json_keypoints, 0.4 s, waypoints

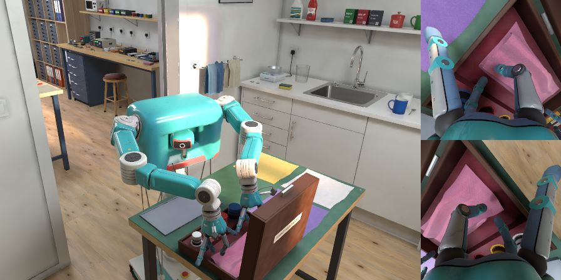R 657 -212 51, 22 5 -97, -95 -23 -23, 23, tips 0 -18 124, 94 0 111, 0 18 123, -97 0 108. L 609 -9 53, 23 6 -97, 95 22 23, 22, tips 0 18 123, 91 0 113, 0 -18 123, -96 0 109. Base. Camera 1352 -756 847, -74 53 -41, 58 82 2
{"right": {"points": [630.0, -217.9, 167.6, 676.8, -207.0, 55.5, 636.3, -216.8, 45.8], "thumb": [0.0, -18.3, 123.6], "index": [93.9, 0.0, 110.6], "middle": [0.0, 17.9, 123.4], "ring": [-96.5, 0.0, 108.3]}, "left": {"points": [581.6, -15.6, 170.0, 628.6, -4.3, 58.2, 588.7, -13.4, 48.4], "thumb": [0.0, 17.7, 122.8], "index": [91.5, 0.0, 112.6], "middle": [0.0, -17.8, 123.1], "ring": [-96.2, 0.0, 108.6]}, "base": [0.0, 0.0, 0.000]}

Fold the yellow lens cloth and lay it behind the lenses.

{"right": {"points": [613.7, -207.4, 254.2, 658.8, -197.0, 141.5, 618.4, -206.7, 132.4], "thumb": [0.0, -18.1, 123.5], "index": [96.8, 0.0, 107.7], "middle": [0.0, 17.8, 123.4], "ring": [-96.2, 0.0, 107.9]}, "left": {"points": [564.8, -0.7, 256.9, 610.3, 10.3, 144.4, 570.3, 0.8, 135.2], "thumb": [0.0, 17.8, 122.8], "index": [96.0, 0.0, 108.2], "middle": [0.0, -17.9, 123.1], "ring": [-96.1, 0.0, 108.1]}, "base": [0.1, 0.0, 0.000]}
